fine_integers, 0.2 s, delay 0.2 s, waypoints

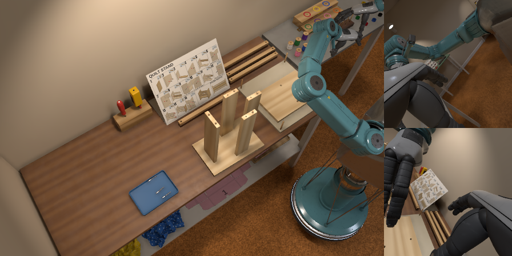R 439 -188 1266, 8 30 -95, 83 51 23, 96, tips 15 -12 123, 21 106 124, 4 106 126. L 377 -87 1255, -8 -27 -96, 41 87 -28, 96, tips 15 12 123, 21 -106 124, 4 -107 125. Base. Camera 27 1111 2397, 39 -33 -86, -68 -74 -2
43944,-18774,126582,-14419,-26681,-4593,9600,1550,-1185,12316,2122,10563,12385,386,10609,12554,37661,-8715,125491,-6590,-30215,4471,9600,1476,1197,12264,2080,-10551,12427,392,-10667,12538,0,0,0

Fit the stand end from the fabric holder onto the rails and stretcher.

44302,-18307,125696,-15010,-25452,-4481,9600,1515,-1170,12356,2048,10490,12400,400,10594,12562,38617,-8126,124489,-7869,-30669,4426,9600,1481,1211,12260,2090,-10617,12403,394,-10604,12588,3,39,1
